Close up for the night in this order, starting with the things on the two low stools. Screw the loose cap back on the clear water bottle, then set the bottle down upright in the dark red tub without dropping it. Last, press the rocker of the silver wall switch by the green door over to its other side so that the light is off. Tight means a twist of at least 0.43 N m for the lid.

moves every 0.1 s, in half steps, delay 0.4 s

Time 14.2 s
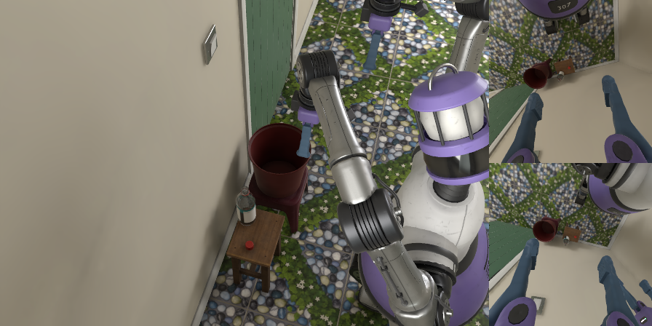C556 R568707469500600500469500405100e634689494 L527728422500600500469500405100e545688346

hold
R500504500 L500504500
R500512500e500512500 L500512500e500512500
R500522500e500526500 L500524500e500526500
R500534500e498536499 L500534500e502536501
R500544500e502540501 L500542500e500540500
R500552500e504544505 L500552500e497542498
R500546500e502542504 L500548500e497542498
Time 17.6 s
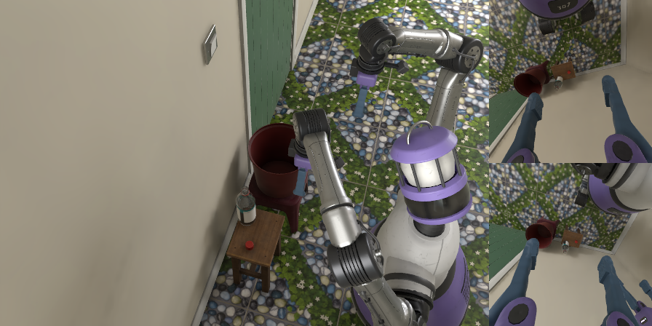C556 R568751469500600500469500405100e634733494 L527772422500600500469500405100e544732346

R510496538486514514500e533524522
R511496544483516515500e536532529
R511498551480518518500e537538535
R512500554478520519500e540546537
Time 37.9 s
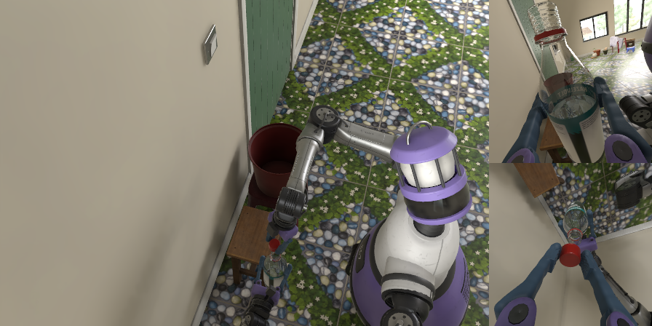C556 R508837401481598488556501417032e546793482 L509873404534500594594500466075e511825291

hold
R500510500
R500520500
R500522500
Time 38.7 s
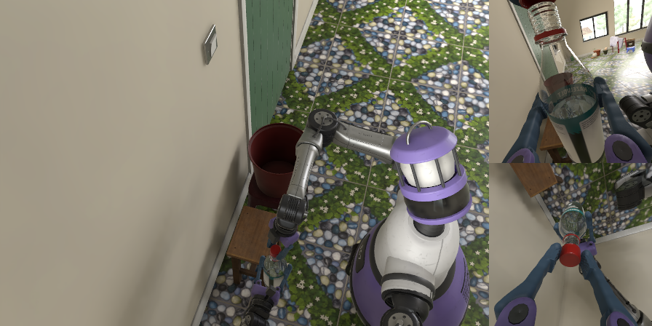C556 R508844400482598488556500417032e545797482 L509873404534500594594500466075e511825291

R500508500
R500514500
R500516500
R500512500500502500500
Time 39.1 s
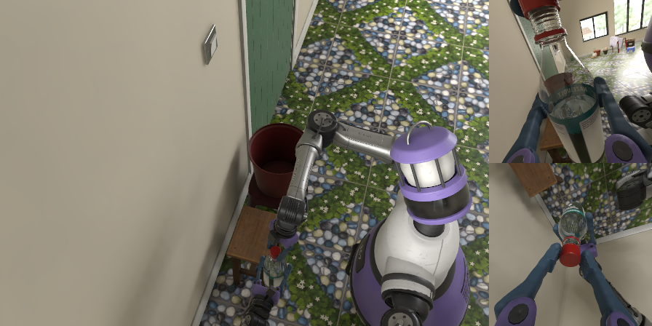C556 R508846400481598488556500417032e545798482 L509873404534500594594500466075e511825291

R500506500500520500500
R500502500500542500500
R500502500500568500500
R500502500500588500500
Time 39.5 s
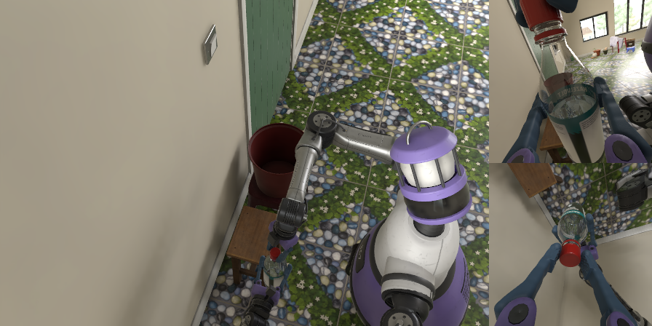C556 R508849400482598488556500417032e545800482 L509873404534500594594500466075e511825291

R499502502500594500500
R499502502500596500500
R499502502500598500500
R500502500502596501500
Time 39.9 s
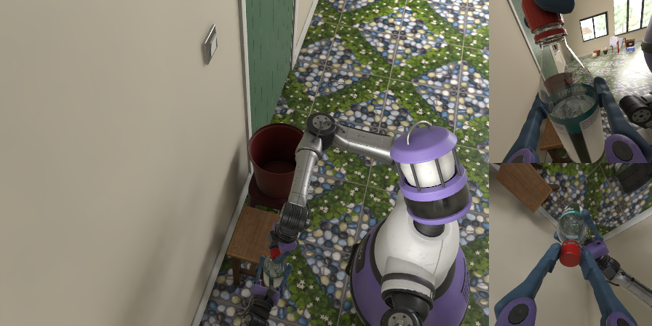C556 R508849400479598496519500402032e544799480 L509873404534500594594500466075e511825291

R499502502502596501500
R501502503500596500500
R501502503500596500500e497484472
R501502503500596500500
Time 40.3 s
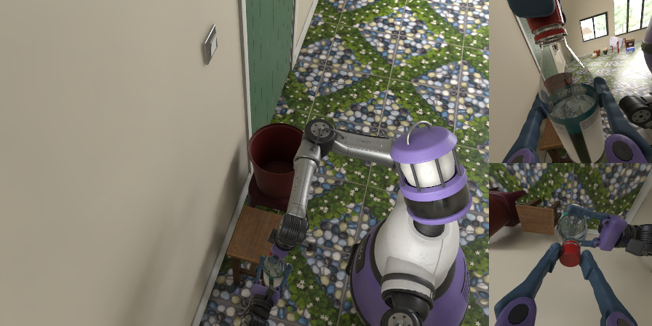C556 R508849400482598511447500415032e542797472 L509873404534500594594499466075e511825291

R502502501500596500500
R502502501500596500500e498494482
R502502501500596500500e500478486
R502502501500598500500
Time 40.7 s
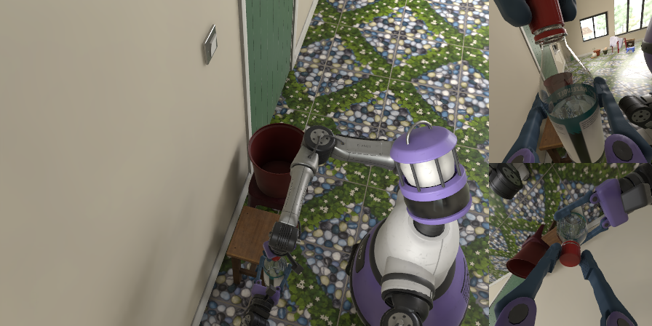C556 R508849400494598521404500473032e541795464 L509873404534500594594499466075e511825291

R502502501500596500500
R502502501500596500500
R500500500500596500500
R500502500500596500500
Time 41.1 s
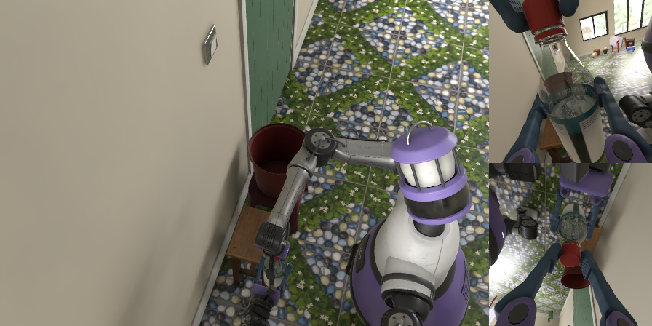C556 R508849400510598519411500546032e541792460 L510873404534501594594499466075e511825291

R502502501500596500500
R502502501500596500500
R502500501500596500500
R503500499500596500500
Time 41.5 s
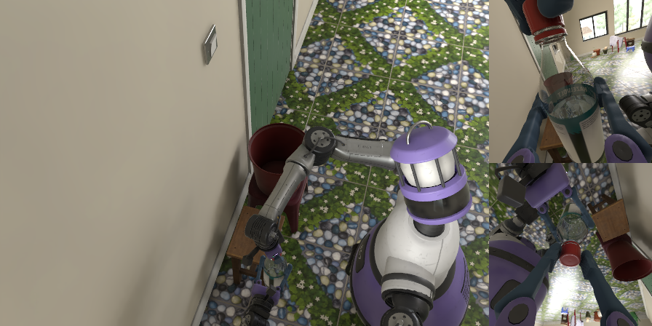C556 R508849400520598508466500594032e541793462 L509873404534501594594500466075e511825291

R501500498500596500500
R501500498500594500500e513480535
R500500500500576500500
R500500500500556500500
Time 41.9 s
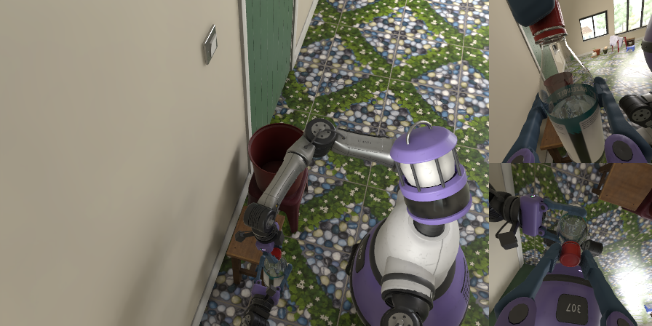C556 R508849400520598491539500592032e542794470 L509873404534501594594500466075e511825291

R500502500501534498500
R500500500
hold
R500500500500506500500
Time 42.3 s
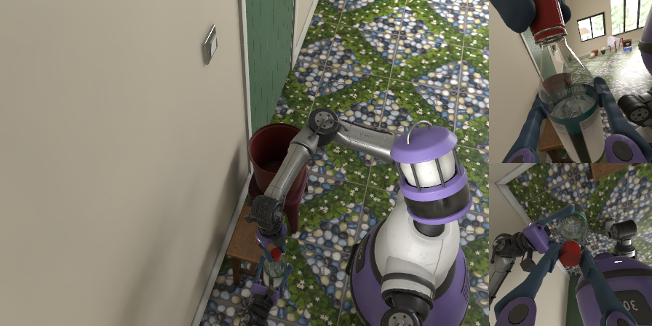C556 R508849400511598481584501554032e545790477 L510873404536501593593500464075e511824292

hold
L498498499500494500524
hold
hold
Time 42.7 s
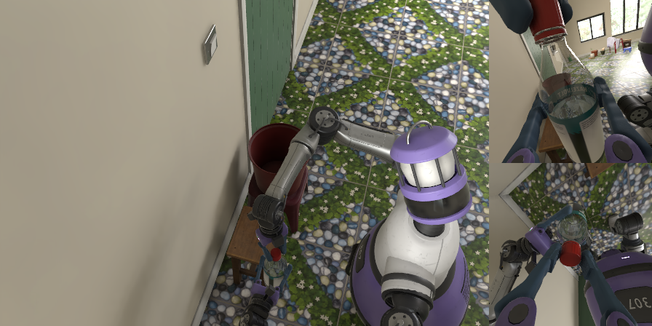C556 R508849400510598481588500547032e545790478 L510873404536500593593500464075e511824292

R500496500
L501502498
L498500489
L492500476
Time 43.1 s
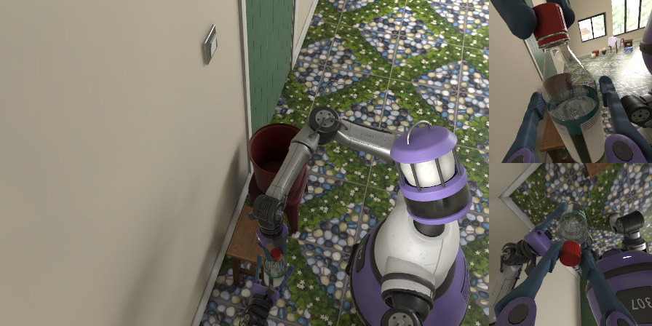C556 R508850400510598481590500545032e545790479 L509872404535500594594500465100e511824292

L487500462
R501496506500498500500 L482500454e507484478
R503496536500490500500 L485500458
R505498571500480500500 L490500472
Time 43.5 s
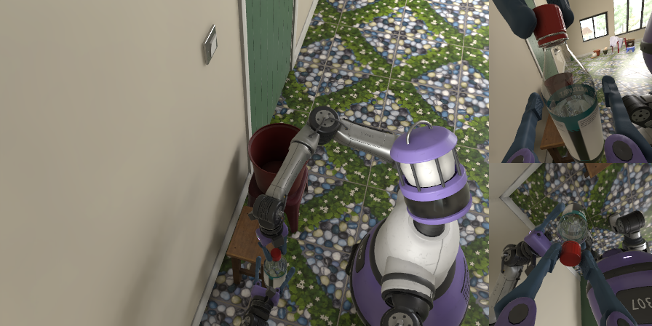C556 R508850400510598481590500545032e545790479 L509873402534500594594500466099e511824291

R507498594500474500500 L495500487
R507496604501470498500
R507496608501468498500
R509498608500468500500
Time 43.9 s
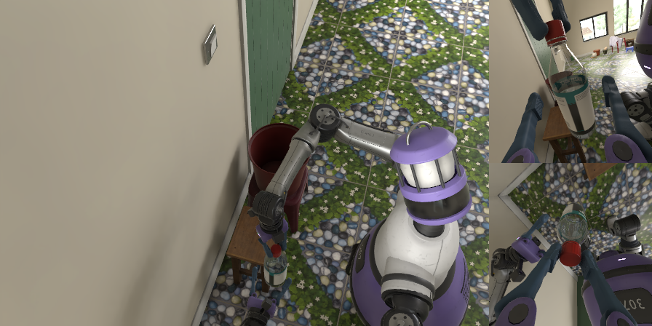C556 R508850406510598481587500549032e546790481 L506873393534500594594500466099e513822286

R509498608500470500500
R508498607503470499500
R507500608503468499500 L501500498
R507500608500468500500
